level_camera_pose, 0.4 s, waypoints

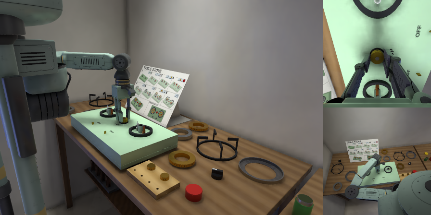R -164 349 924, 0 100 0, -76 0 -64, 31. Base. Camera 445, 1 31 95, 100 -3 0
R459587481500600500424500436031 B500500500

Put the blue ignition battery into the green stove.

R459588481500600500424500436000
